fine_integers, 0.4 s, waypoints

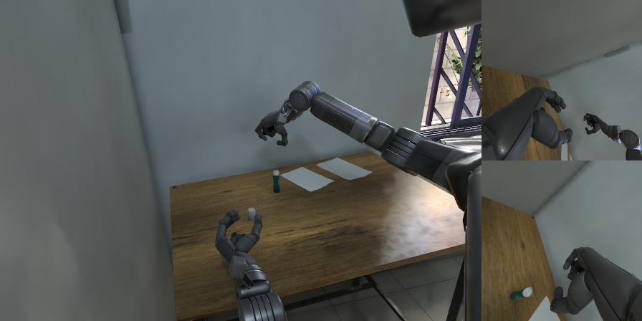R 633 -557 183, 14 -25 -96, 99 -2 15, 23, tips 16 20 106, 17 73 107, 6 44 75, -10 40 66, -21 39 59. L 493 -178 157, 17 -95 28, -98 -13 15, 41, tips 15 -19 124, 23 -75 125, 6 -75 125, -10 -40 66, -22 -39 60. Camera 160 277 543, 54 -74 -40, -82 -56 -8
63338,-55730,18327,20592,19825,-1008,2340,1646,2004,10609,1661,7320,10730,615,4369,7478,-989,4029,6641,-2128,3921,5918,49266,-17779,15740,11581,-8178,13435,4150,1514,-1858,12412,2350,-7508,12517,646,-7508,12525,-1001,-4000,6600,-2169,-3891,5972

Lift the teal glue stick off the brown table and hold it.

62214,-55757,10764,19980,20108,-2787,2361,1648,1984,10610,1679,7344,10711,615,4371,7489,-993,4036,6660,-2105,3919,5903,49269,-17800,15733,11581,-8185,13437,4192,1511,-1891,12436,2347,-7524,12518,671,-7519,12503,-1005,-4005,6590,-2149,-3897,5969
